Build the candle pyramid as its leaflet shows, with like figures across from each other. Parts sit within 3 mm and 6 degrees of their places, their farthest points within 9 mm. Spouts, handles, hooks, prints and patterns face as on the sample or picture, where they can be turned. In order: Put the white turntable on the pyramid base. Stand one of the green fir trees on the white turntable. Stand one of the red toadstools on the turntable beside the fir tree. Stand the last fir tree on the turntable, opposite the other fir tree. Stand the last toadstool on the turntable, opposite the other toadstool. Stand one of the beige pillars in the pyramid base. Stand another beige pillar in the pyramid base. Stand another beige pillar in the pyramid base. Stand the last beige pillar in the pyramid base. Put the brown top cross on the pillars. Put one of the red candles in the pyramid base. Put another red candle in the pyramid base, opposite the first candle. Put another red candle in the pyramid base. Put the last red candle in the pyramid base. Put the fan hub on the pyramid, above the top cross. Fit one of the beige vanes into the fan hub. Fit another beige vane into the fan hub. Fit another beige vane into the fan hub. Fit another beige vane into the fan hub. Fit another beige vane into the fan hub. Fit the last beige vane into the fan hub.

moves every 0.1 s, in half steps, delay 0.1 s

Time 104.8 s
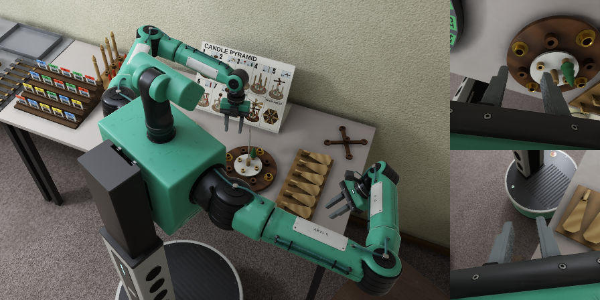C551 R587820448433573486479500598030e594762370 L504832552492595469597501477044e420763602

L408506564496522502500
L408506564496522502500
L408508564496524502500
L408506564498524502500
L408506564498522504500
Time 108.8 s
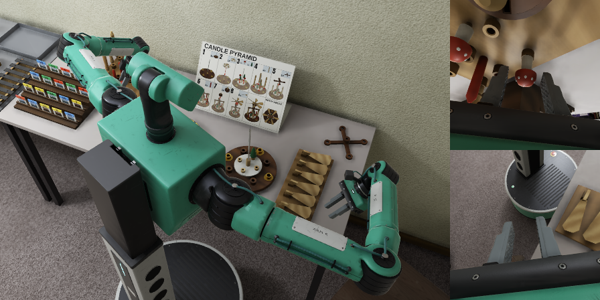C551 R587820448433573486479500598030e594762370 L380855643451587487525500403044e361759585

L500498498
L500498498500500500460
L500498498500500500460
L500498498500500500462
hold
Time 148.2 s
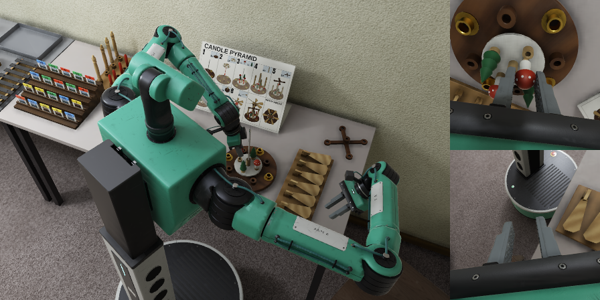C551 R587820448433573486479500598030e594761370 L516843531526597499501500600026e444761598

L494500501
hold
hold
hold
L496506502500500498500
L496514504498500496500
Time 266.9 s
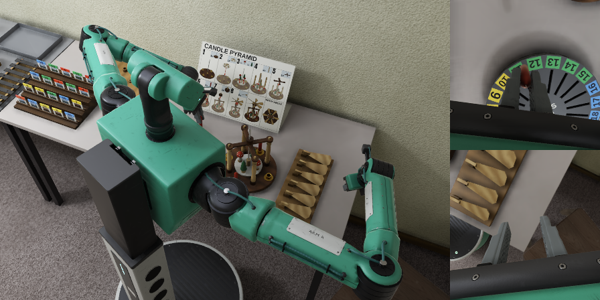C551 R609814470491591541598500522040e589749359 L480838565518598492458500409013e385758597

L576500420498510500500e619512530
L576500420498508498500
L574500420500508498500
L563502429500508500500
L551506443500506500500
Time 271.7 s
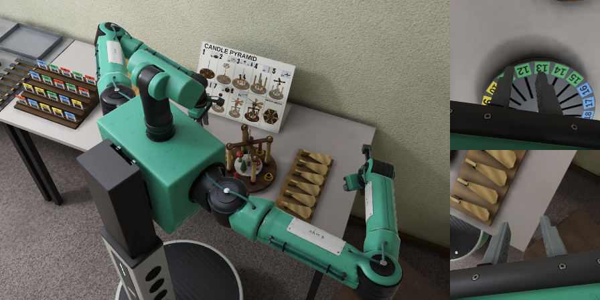C551 R609814470491591541598500522040e589749359 L477840564508600496454500411030e392758599

L415498573507496511500
L415498573507496511500
L415498575505496511500
L413498574505494511500
L413498572505494509500
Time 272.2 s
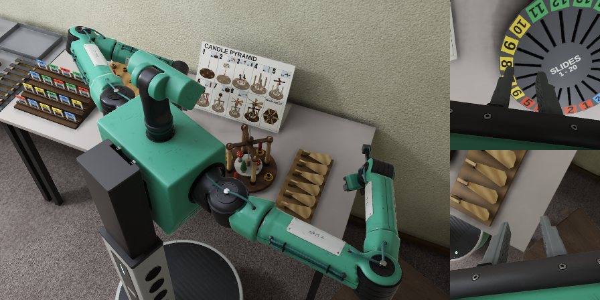C551 R609814470491591541598500522040e589749359 L452839586498600500458500409030e364755587

L413498572505496511500
L415496573505496511500
L417496573505496511500
L415496573505494511500
L415496573505494511500
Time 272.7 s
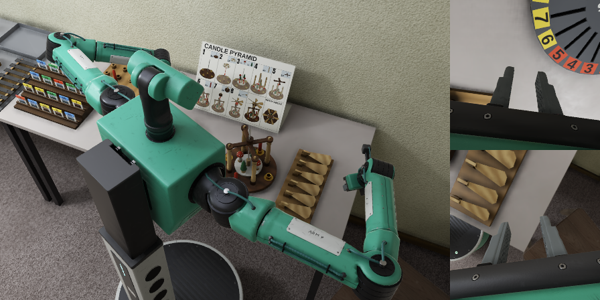C551 R609814470491591541598500522040e589749359 L431839604490599503461499408030e353754579

L415496573505496511500
L415498573505496511500
L415498573505496511500
L415496573505496511500
L415496571505496511500
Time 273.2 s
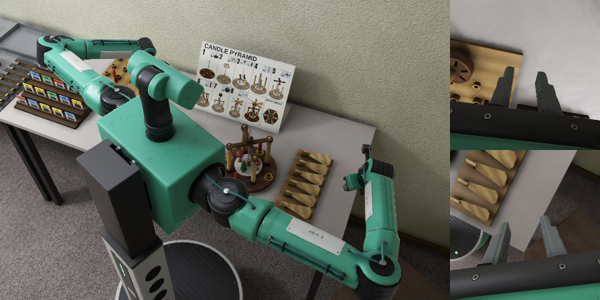C551 R609814470491591541598500522040e589749359 L406838626479598506466499406030e345753572

L415496571505494511500
L415496573505494511500
L415496573505496511500
L415494571505496511500
L415494571505496511500
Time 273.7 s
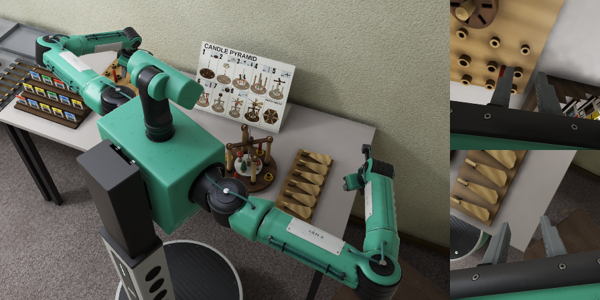C551 R609814470491591541598500522040e589749359 L385838644471595508470499405030e345752572

L426496564505496511500
L440500551505496509500
L462510534
L482520516502500502500
L496516504
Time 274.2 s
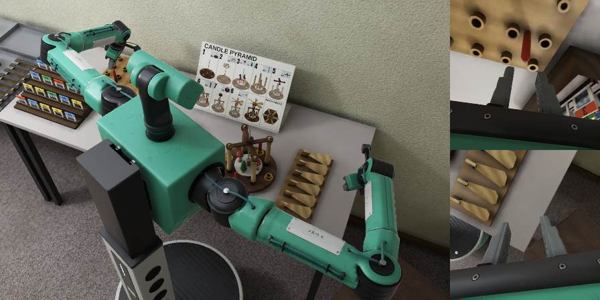C551 R609814470491591541598500522040e589749359 L370839658465593509473500404030e349753576

L498506498
hold
hold
hold
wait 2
L502496496
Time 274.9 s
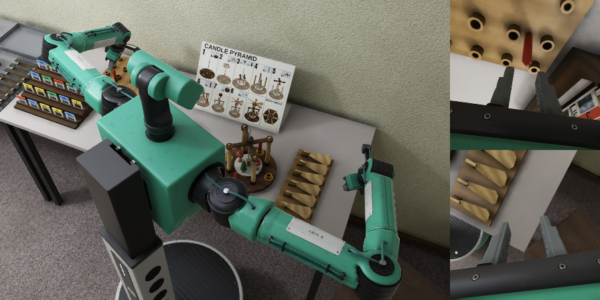C551 R609814470491591541598500522040e589749359 L369841658464593510473500404030e350754576

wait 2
L500498498
hold
L500504498
L500516498
L500530498
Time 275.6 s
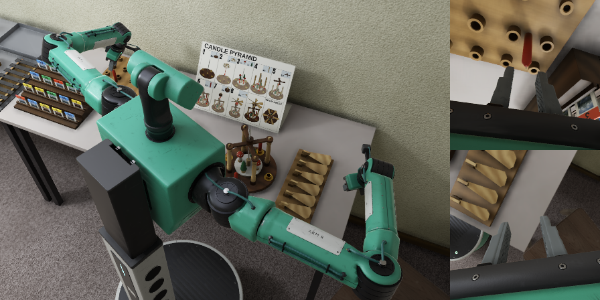C551 R609814470491591541598500522040e589749359 L370842658464593510473500404030e350754577

L500542496
L500544498
L498530498
L500516498
hold
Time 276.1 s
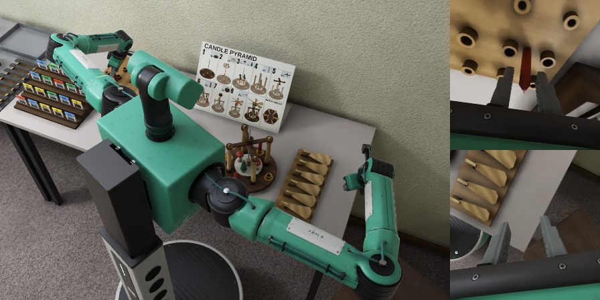C551 R609814470491591541598500522040e589749359 L370852658464593510473500404030e353756580

hold
L498496498500500500471
hold
hold
hold
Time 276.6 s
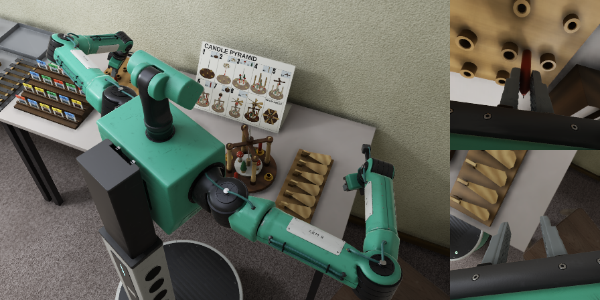C551 R609814470491591541598500522040e589749359 L370852658464593510473500404013e353756580

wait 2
L498494498
L498486498
L500474498
L502464496502500500500
L509456491
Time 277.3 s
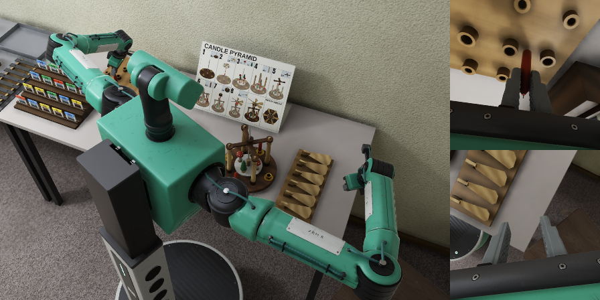C551 R609814470491591541598500522040e589749359 L370849658464593510473500404013e351755578

L520450484
L544458469
L566470453
L581476443
L588476440
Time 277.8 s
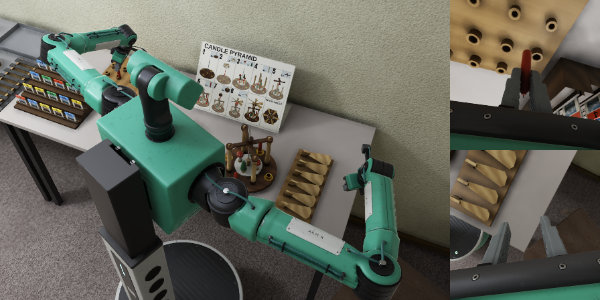C551 R609814470491591541598500522040e589749359 L381839650464593511473501404013e348753575

L590476438
L590476438
L588478438
L588478438
L590478438
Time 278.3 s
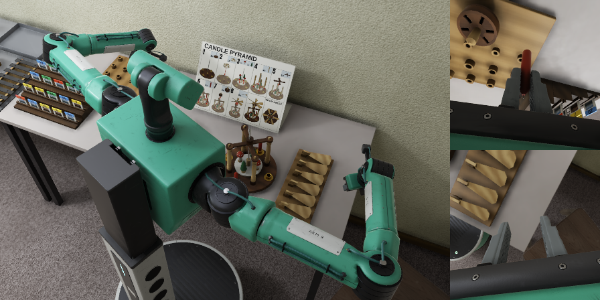C551 R609814470491591541598500522040e589749359 L403833636464593511473501404013e351754577

L590476438
L590476438498500500500e544506535
L588476438e548504536
L588476440e554506536
L588478438e564504540
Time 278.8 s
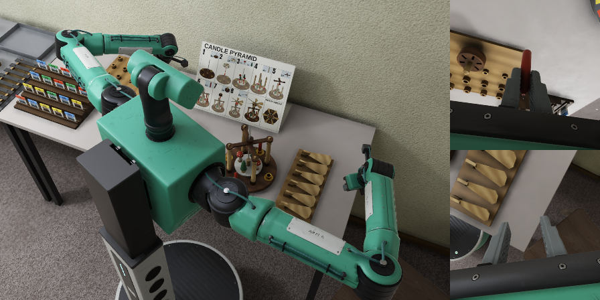C551 R609814470491591541598500522040e589749359 L427827619464593511473500404013e360755585

L588478438
L588476438
L588476438
L588478440
L588478440
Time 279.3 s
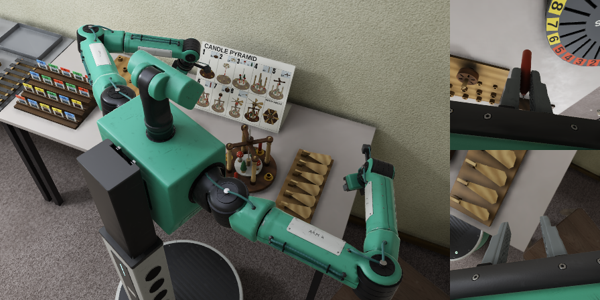C551 R609814470491591541598500522040e589749359 L453821601464593511473500404013e383757597

L581478443e590500526
L551486464
L516494486
hold
hold
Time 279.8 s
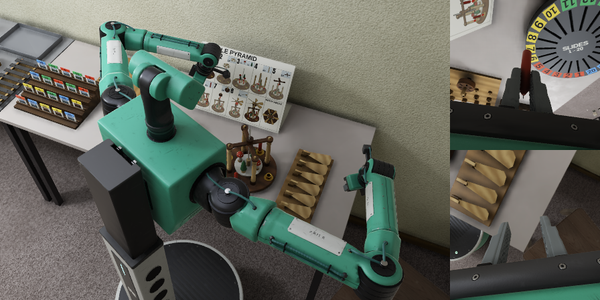C551 R609814470491591541598500522040e589749359 L467817591464593510473500404013e395757600

L498500500
hold
L500500500
L498500502
hold
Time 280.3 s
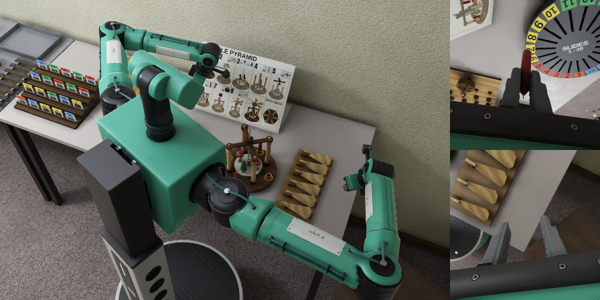C551 R609814470491591541598500522040e589749359 L467817592464593510473500404013e395757600

hold
hold
L535490474e547488509
L572480448e591474517
L592476436e613462515
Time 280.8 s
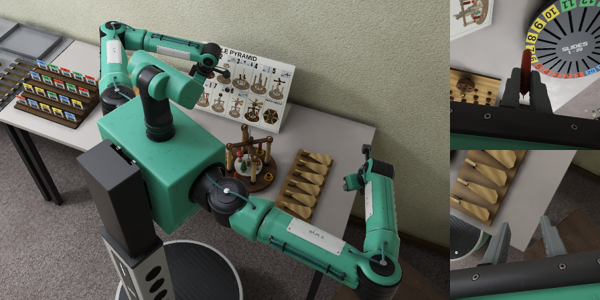C551 R609814470491591541598500522040e589749359 L470817590464593510473500404013e399756601

L590476436e612454505
L586476437e611456499
L584476437e610466491
L584476435e611456483
L582476433e605464478
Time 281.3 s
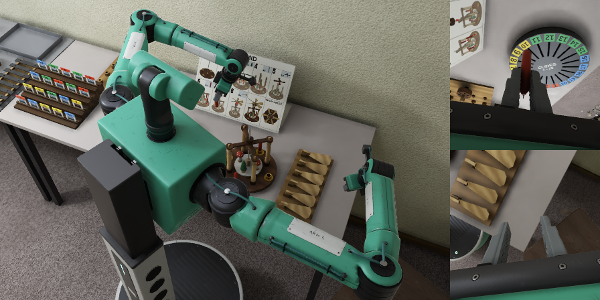C551 R609814470491591541598500522040e588750359 L494811573463592511473500404013e429746602

L580476431e602482474
L577478428e598494469
L573476426e593492464
L571474424e591486458
L568474419e591464448
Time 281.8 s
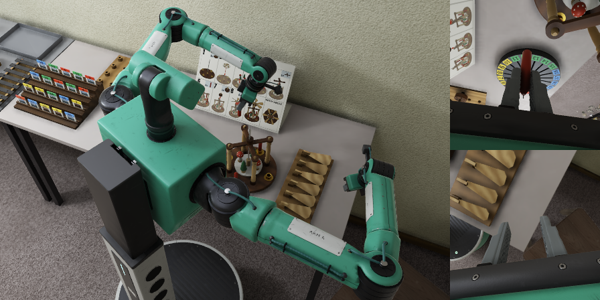C551 R609814470491591541598500522040e588749359 L518804552463592511473500404013e461739591

L562478415e585460443
L557482410e581482443
L551488409e577502444
L546510413e573514444
L541536420e569526444
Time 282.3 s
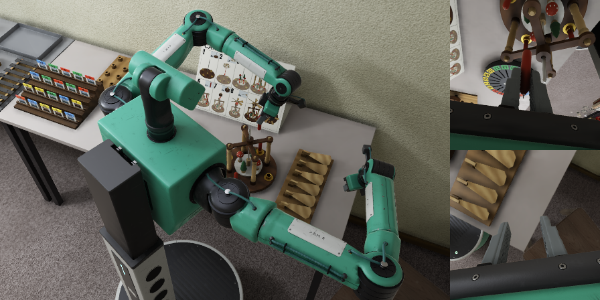C551 R609814469491591541598500522040e589749359 L535800528463592511473500404013e483734576

L534566435e558544452
L526586451e545556463
L514600469498498498500e533560472
L506604483
L501604492
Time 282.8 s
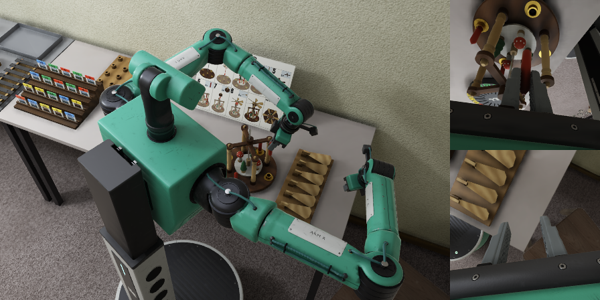C551 R609814470491591541598500522040e589749359 L543821514463592510474500404013e494748566

L498600496
L498580498
L498554500
L498526500
hold
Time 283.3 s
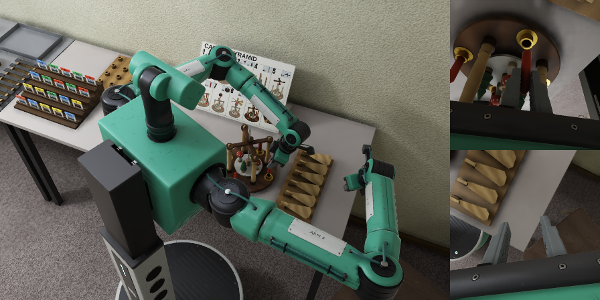C551 R609814470491591541598500522040e589749359 L543842514464593510474500404013e495759564

hold
hold
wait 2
L496496502
L494496501
hold
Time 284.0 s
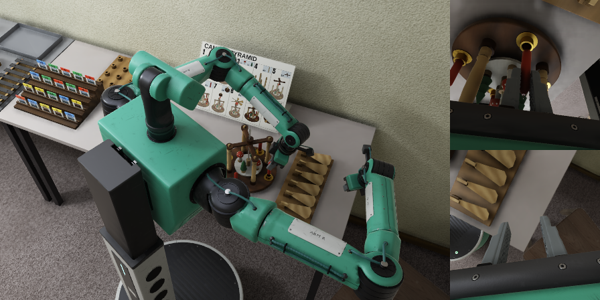C551 R609814470491591541598500522040e589749359 L543843514464593510474500404013e495760564

hold
hold
L498504500502500500500
L498512502
L498516502
L498514502
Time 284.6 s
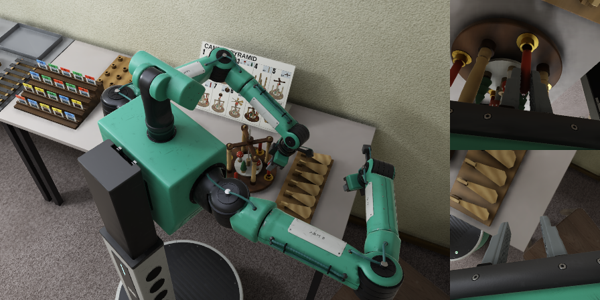C551 R609814470491591541598500522040e589749359 L543845514464593510474501404013e495761564

L498514500
L498514500
L498516500
L496520500
L496524500
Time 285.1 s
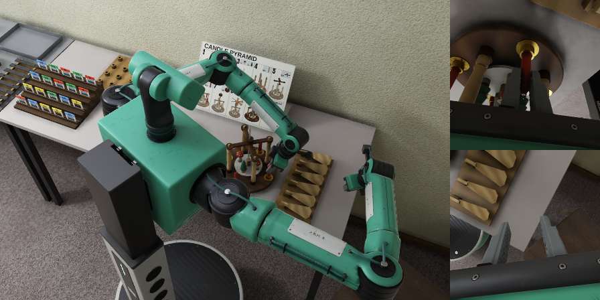C551 R609814469491591541598500522040e589749359 L543849514464593511474501404013e496764563

L496522500
L496510500
L496502500
hold
hold
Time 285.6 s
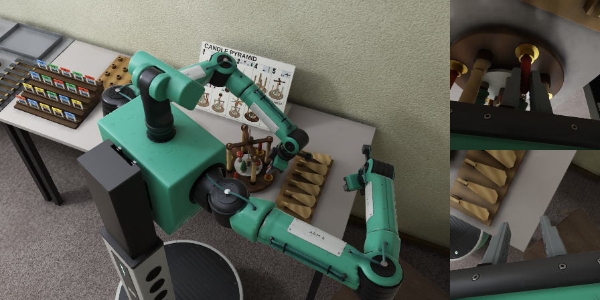C551 R609814470491591541598500522040e589749359 L543850514464593511474501404013e496765563

hold
hold
L498498500
L498498500500500500500
hold
hold
L498498500500500500514
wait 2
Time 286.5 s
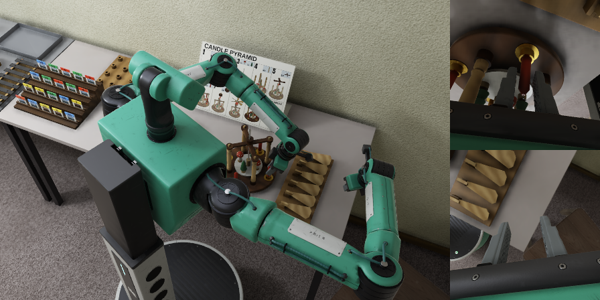C551 R609814470491591541598500522040e589749359 L543850514463592511474501404027e496765563

hold
hold
L496482502
L496462500
L498432500
L498406500
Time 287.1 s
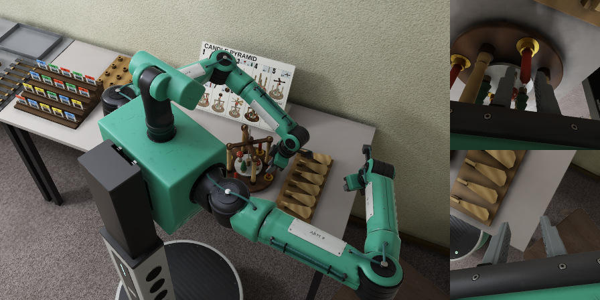C551 R609814470491591541598500522040e589749359 L543845514463592511474501404027e496763563

L498392500e495436511
L496390502e495432507
L493394507500500500500
L490402513
L484428534498500498500
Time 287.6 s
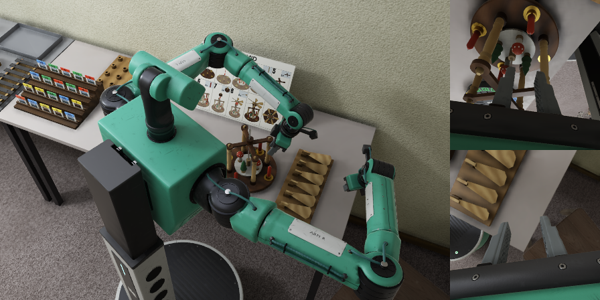C551 R609814470491591541598500522040e589749359 L542814515464593511474501404027e492744568

L473456557498498498506
L463484578498498496500e443488554
L457504594498498496500e433494559
L456514600498498496500e427500558
L456514598499498494500
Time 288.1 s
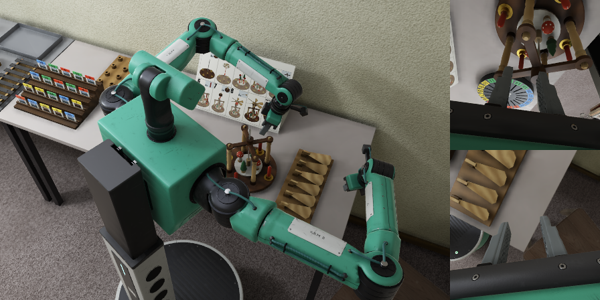C551 R609814470491591541598500522040e589750359 L533811536467594508475500403033e475741583

L453514597
L449516597499500494500
L447516595499498494500e417506543
L443516594499498494500e415500537
L437514589499498494500
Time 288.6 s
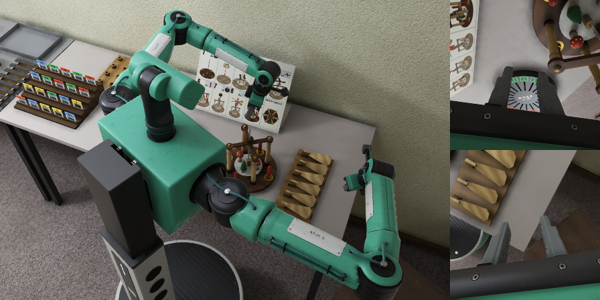C551 R609814470491591541598500522040e588749359 L522815560472596507476500403033e457742594

L434514587501498494500
L430516583501498494500
L426516580499498494500
L423514576e406504513
L419514573498498496500e407504507
